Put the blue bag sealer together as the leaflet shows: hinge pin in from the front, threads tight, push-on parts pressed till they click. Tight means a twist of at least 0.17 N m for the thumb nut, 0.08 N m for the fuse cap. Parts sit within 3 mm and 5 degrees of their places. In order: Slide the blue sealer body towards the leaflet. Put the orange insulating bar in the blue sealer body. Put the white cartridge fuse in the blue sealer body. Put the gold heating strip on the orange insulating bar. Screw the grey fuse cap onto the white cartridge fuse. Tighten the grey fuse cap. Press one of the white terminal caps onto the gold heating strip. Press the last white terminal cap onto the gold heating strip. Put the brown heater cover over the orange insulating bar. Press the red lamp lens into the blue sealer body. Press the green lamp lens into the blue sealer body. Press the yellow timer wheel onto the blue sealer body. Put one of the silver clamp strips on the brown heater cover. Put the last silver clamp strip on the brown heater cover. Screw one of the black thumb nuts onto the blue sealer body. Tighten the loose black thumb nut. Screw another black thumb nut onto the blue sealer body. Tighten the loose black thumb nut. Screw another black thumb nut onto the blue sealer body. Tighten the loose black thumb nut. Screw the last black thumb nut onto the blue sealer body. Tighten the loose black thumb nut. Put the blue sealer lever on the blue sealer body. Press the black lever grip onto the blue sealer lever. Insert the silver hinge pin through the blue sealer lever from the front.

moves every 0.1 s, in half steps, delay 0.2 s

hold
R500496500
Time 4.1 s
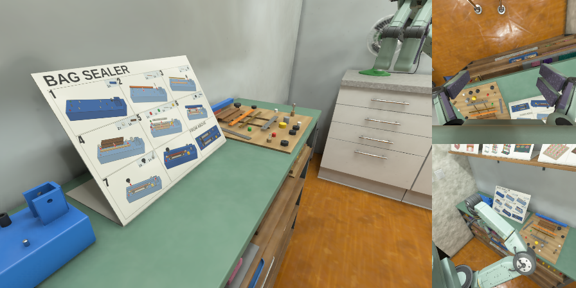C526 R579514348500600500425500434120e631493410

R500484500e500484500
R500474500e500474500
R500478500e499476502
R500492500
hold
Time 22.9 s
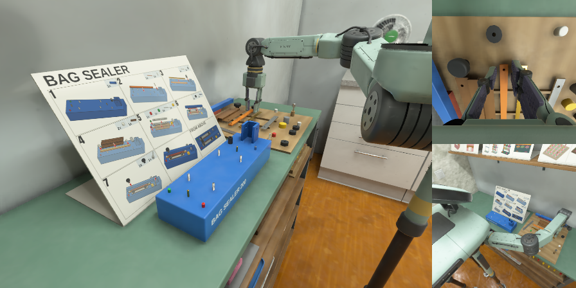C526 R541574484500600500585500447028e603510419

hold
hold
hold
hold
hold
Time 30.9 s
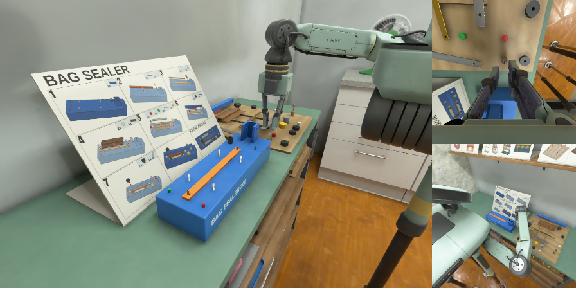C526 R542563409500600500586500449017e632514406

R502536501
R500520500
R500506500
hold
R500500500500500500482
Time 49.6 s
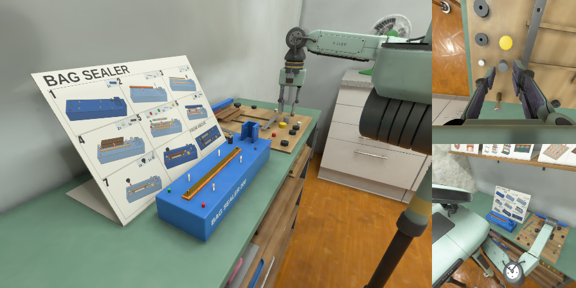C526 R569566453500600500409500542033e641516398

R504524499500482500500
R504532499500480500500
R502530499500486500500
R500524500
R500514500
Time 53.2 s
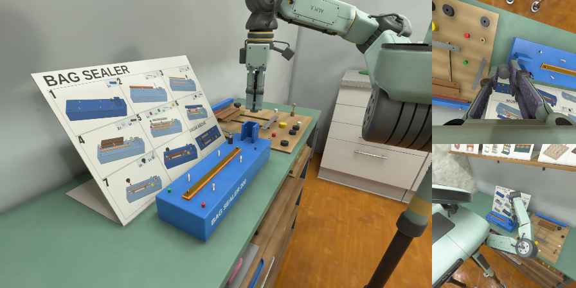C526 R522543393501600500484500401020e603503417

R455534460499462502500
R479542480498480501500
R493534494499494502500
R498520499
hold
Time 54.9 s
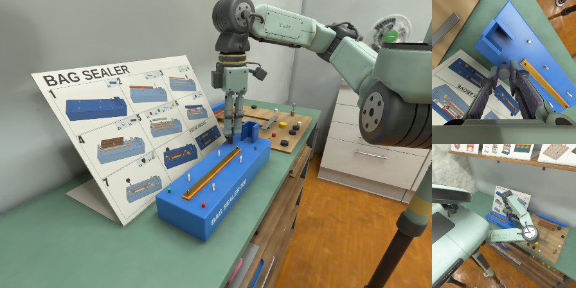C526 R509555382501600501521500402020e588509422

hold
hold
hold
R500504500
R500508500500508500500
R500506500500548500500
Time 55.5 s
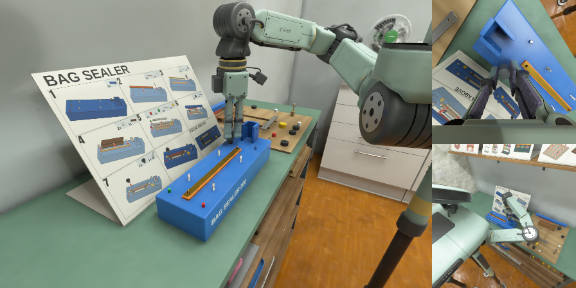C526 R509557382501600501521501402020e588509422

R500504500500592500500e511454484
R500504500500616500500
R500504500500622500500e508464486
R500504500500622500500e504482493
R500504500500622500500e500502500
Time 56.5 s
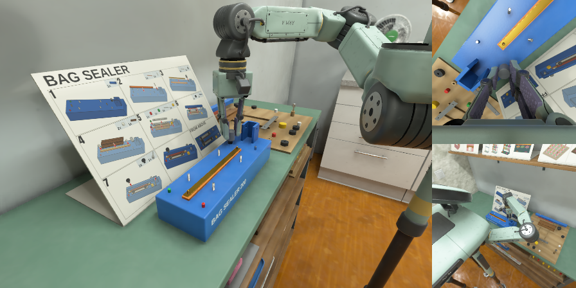C526 R509557382501600499400501496020e592500418

R498504499498620499500e504500499
R498504499498620499500e502504501
R500504500500622500500e504500499
R500504500500622500500e504502501
R500504500500624500500e501504502
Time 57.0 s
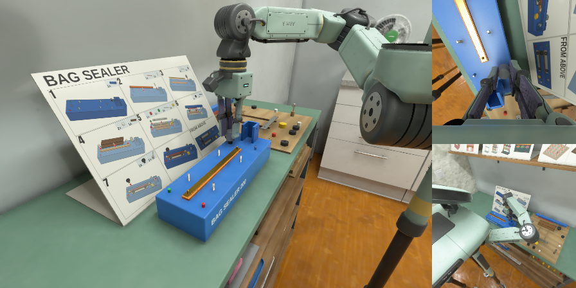C526 R509558382500600499450501587020e592500418

R498504499500620500500e502498501
R498504499500622500500e499502502
R500504500499622502500e503496497
R500504500499620502500e501500498
R500504500500622500500e496510505
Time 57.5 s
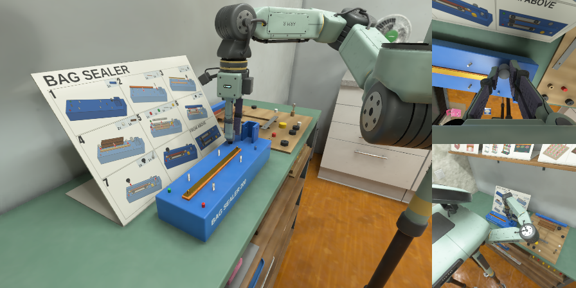C526 R509558382499600500554500584020e592500418

R498504499500620500500e495504503
R500504500500622500500e498504501
R500504500499620502500e502488494
R500504500500620500500e502480492
R500504500500612500500e499488496
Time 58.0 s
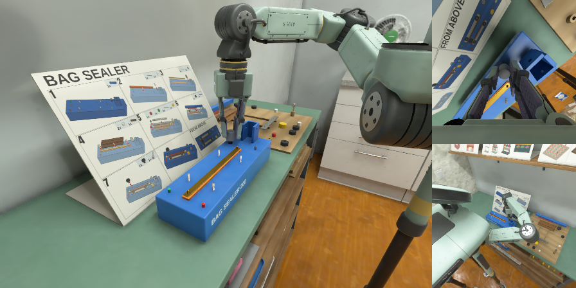C526 R509558382499600501600501490020e592499418

R498504499500574500500
R498504499500530500510
R498504499500506500508
hold
hold
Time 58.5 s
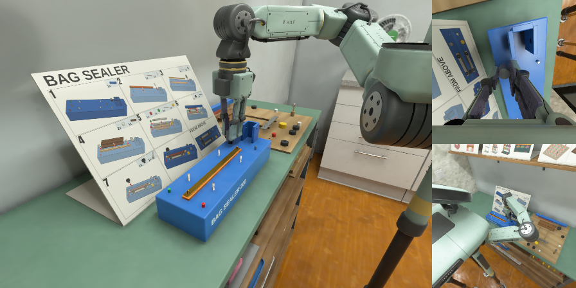C526 R509558382500600501573500432022e592497417

R502500501500492500500
R502500501500452500500
R500500500500410500500e495548519
R500500500499390502500
R500500500500384500500
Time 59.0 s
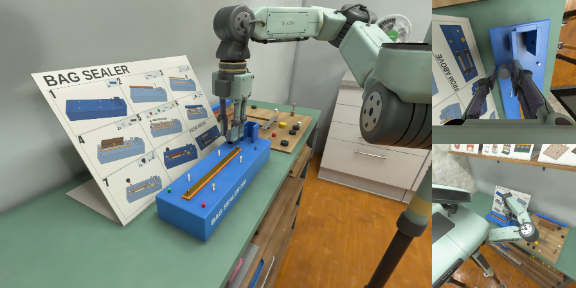C526 R509558382500600501586500450029e591501419

R500500500502386501500
R499500502500384500500e493534510
R500500500500386500500e496520505
R500500500500386500500e497514503
R500500500500384500500e500504500
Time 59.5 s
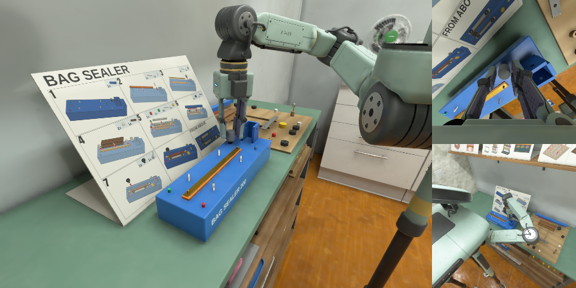C526 R509558382499600500587501549029e589512422

R500500500500382500500e499506502
R500500500500384500500e500498500
R499500502500386500500e503488497
R500500500500386500500e502494499
R500498500500384500500e500498500
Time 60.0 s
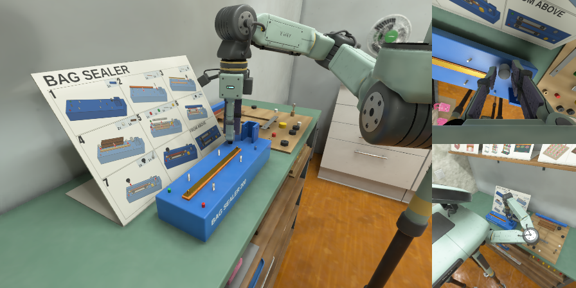C526 R509558382499600499501501600029e589512422

R500498500500386500500e498502501
R500500500500384500500e498496499
R500500500500386500500e498502501
R500500500500384500500e501490498
R500500500500384500500e498502501
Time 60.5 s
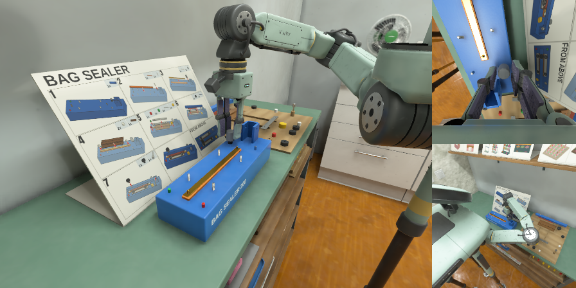C526 R509558382500600499414501551028e589512422

R500500500500394500486e501490498
R500500500500432500500e503486497
R500500500500474500500
hold
hold
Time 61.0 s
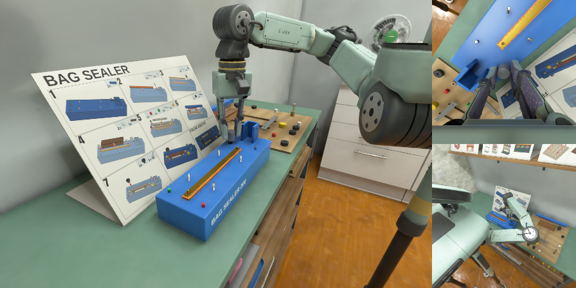C526 R509558382501600499404501471021e589510422

R500500500500502500492
R500500500500508500500
R500500500500546500500
R498500499500590500500
R498500499500612500500e518444480
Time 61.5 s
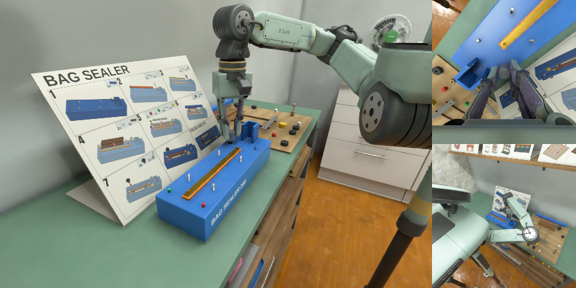C526 R509558382501600499403501475021e589508421

R498500499500616500500e516450481
R498500499500614500500e508480492
R498500499500616500500e504502501
R498500499500612500500e502500501
R498500499500614500500e499506502
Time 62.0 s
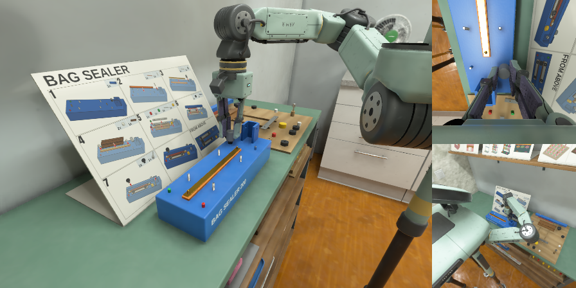C526 R509558382500600499428501569020e592500418

R498500499500614500500e503492497
R498500499500616500500e500500500
R498500501500616500500e500498500
R498500501500616500500e498502501
R498500501500614500500e497506503
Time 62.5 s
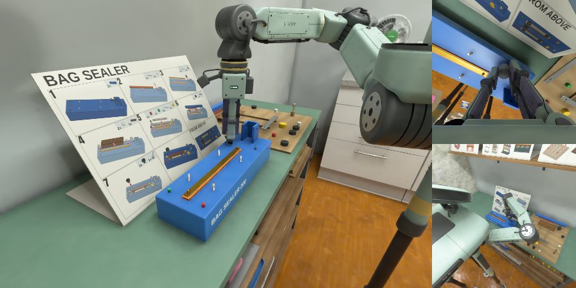C526 R509558382499600500523501597020e593500418

R498500501500614500500e498500501
R498500501500614500500e497504503
R498500501500616500500e498500501
R498500501500616500500e497506503
R499500502500616500500
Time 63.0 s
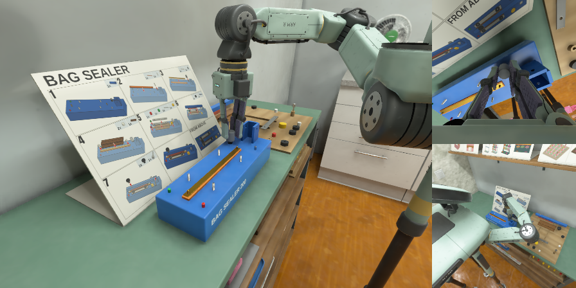C526 R509558382499600501596501529020e592500418

R499500502500616500500e501492496
R499500502500606500500e501494498
R499500502500566500500
R499500502500528500510
R499500502500506500508
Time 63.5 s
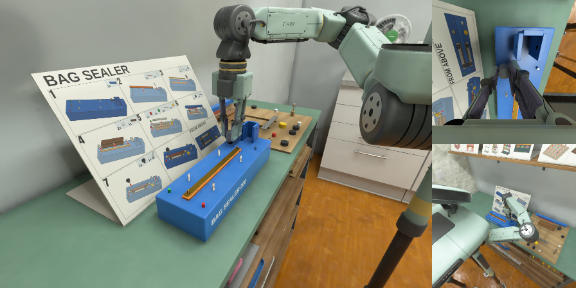C526 R509558382500600501577500436020e592497417

hold
hold
R501500498500492500500
R500500500500454500500
R500500500500420500500
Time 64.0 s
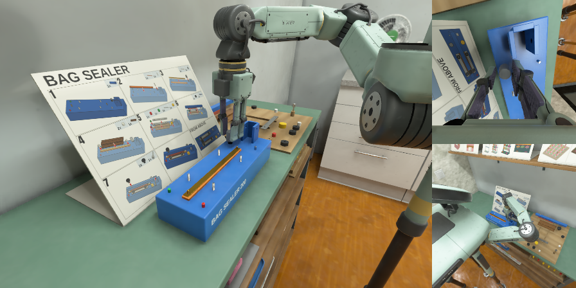C526 R509558382500600501573500432029e592497417

R500500500500436500500
hold
hold
R500500500500500500500
hold
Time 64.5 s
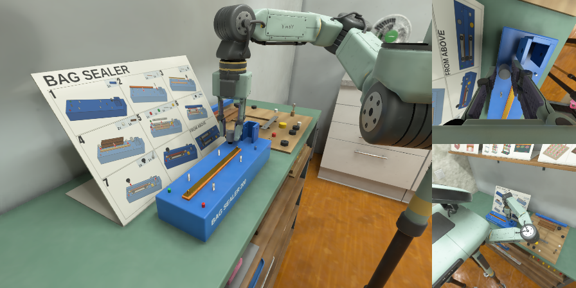C526 R509558382500600501594500467029e591502419

hold
R500500500500456500500e495526509
R500500500500410500500
R499500502502390501500
R499500502499388502500
R501500498500386500500e498520506
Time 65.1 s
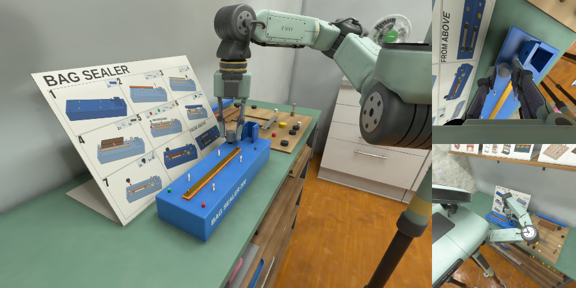C526 R509558382499600501600501507029e590509421

R500502500500386500500e499508502
R500500500500390500500e502496499
R500500500500388500500
R500500500500388500500e500500500
R499500502500388500500e499504502
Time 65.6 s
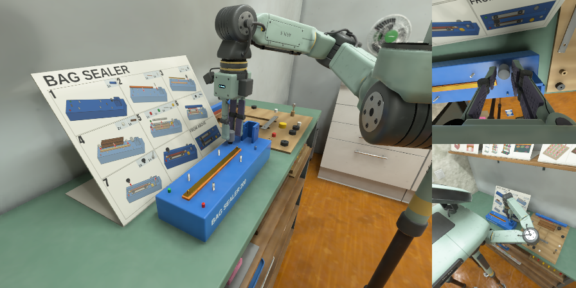C526 R509558382499600499546501589028e589513423

R500500500500386500500e502492499
R500500500500388500500e498504501
R500500500500388500500e500496500
R500500500499390502500e501494498
R500500500500388500500e502490499
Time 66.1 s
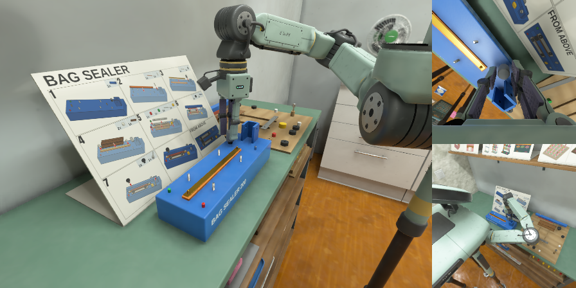C526 R509558382500600499448501586029e589513423

R500500500500394500471e496504501
R500500500500432500500
R500500500500474500500
hold
hold
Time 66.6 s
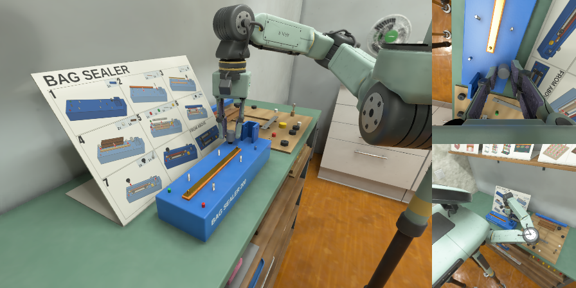C526 R509558382501600498403501522021e588513423

hold
hold
hold
R498500501500508500500
R498500501500544500500
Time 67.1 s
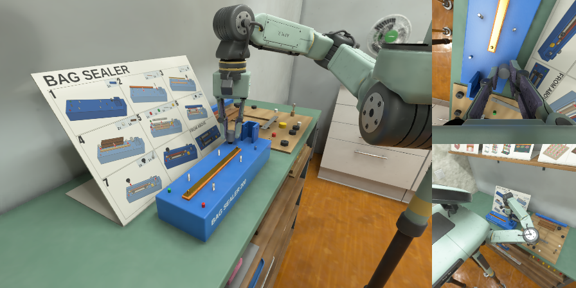C526 R509558382501600499403501522020e588513423

R498500501500584500500
R498500501502604501500
R498500501502610501500
R498500501500610500500
R498500501500612500500e510468488
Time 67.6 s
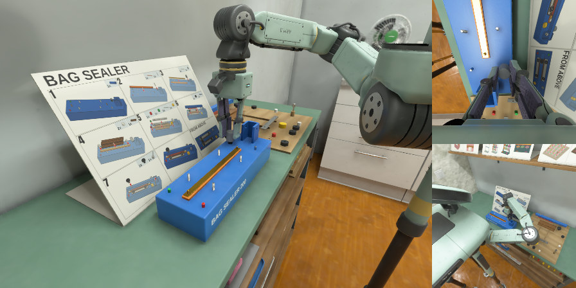C526 R509558382500600499431501572020e591505420

R498500501500610500500e504482493
R498500501500608500500e501496498
R498500501500610500500e501496498
R498500501500610500500e497508503
R498500501500610500500e498496499
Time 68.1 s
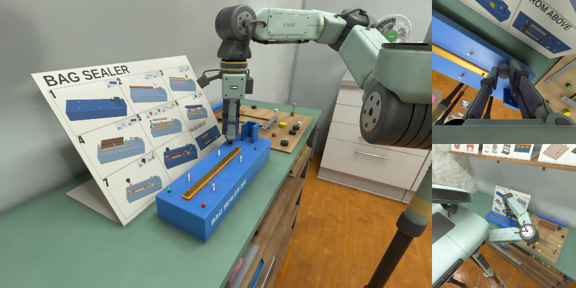C526 R509558382499600499522501598020e593500418

R498500501500610500500e496500501
R498500501500610500500e499492498
R498500501500610500500e496500501
R498500501500610500500e496500501
R499500502500602500500e495508503
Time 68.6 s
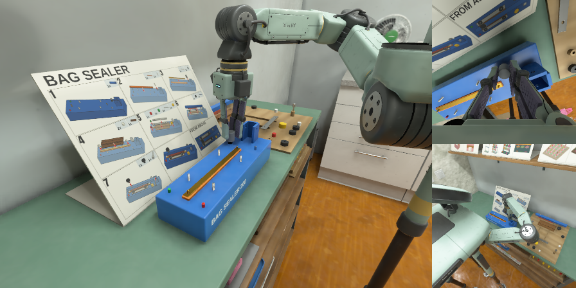C526 R509558382499600500593501536020e592500418

R499500502500570500500
hold
hold
hold
R499500502501532498500e499490498
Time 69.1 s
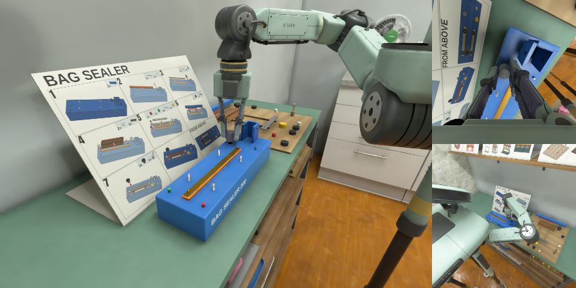C526 R509558382499600501598501479020e592500418

R499500502501556498500
R498500501500544500500
hold
hold
hold
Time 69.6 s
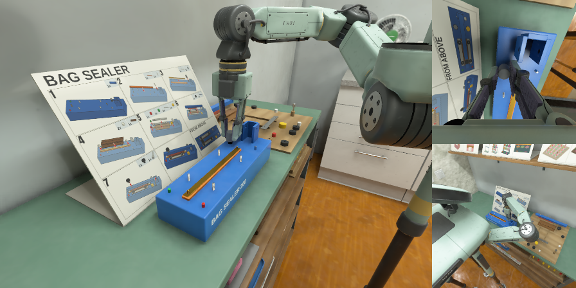C526 R509558382500600501589500455021e592497417

R498500501501504502510
R498500501501504502509
hold
hold
R501492498
